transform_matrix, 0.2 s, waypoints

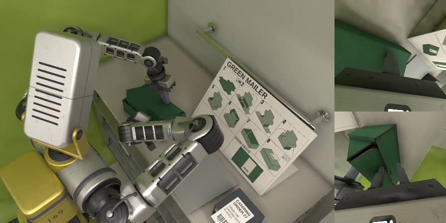R 364 81 78, 60 39 -70, -74 -5 -67, 33. L 494 100 100, 10 -28 -96, 27 -92 29, 0. Base. Camera -44 -507 1036, 42 47 -78, 74 -67 0
right matrix: 0.294 -0.744 0.601 0.364 -0.920 -0.050 0.388 0.081 -0.258 -0.667 -0.699 0.078; gripper: 0.033
left matrix: 0.958 0.267 0.104 0.494 0.286 -0.918 -0.275 0.100 0.022 0.294 -0.956 0.100; gripper: 0.000
base: 0.000 0.000 0.000

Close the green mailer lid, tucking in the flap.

right matrix: 0.292 -0.740 0.606 0.350 -0.921 -0.047 0.386 0.068 -0.257 -0.671 -0.695 0.090; gripper: 0.034
left matrix: 0.960 0.268 0.085 0.486 0.281 -0.921 -0.270 0.100 0.006 0.283 -0.959 0.086
